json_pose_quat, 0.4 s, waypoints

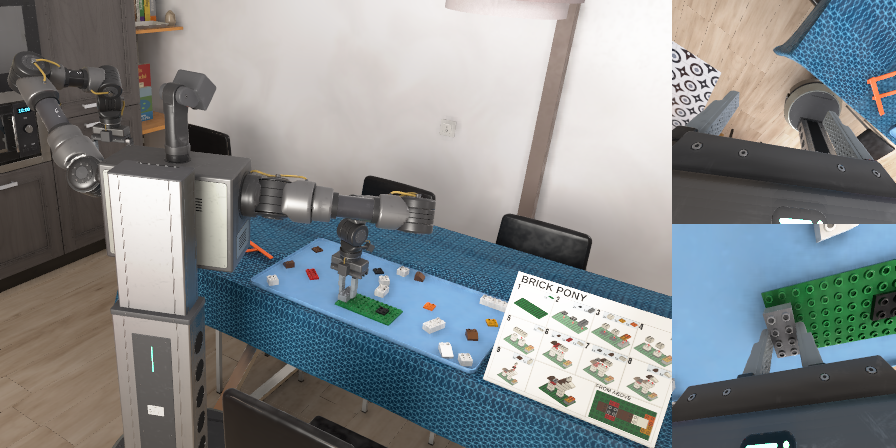R 250 -460 37, 0 0 -100, -42 -91 0, 30. L 444 389 311, 0 0 -100, 0 -100 0, 110. Base. Camera -1428 -602 1025, 91 10 -41, 14 -99 7
{"right": {"position": [0.250, -0.460, 0.037], "rotation": [0.000, 0.977, -0.215, 0.000], "gripper": 0.030}, "left": {"position": [0.444, 0.389, 0.311], "rotation": [0.000, 1.000, 0.000, 0.000], "gripper": 0.110}, "base": [0.000, 0.000, 0.000]}

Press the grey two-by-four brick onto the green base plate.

{"right": {"position": [0.250, -0.460, 0.021], "gripper": 0.020}, "left": {"position": [0.445, 0.389, 0.311]}}
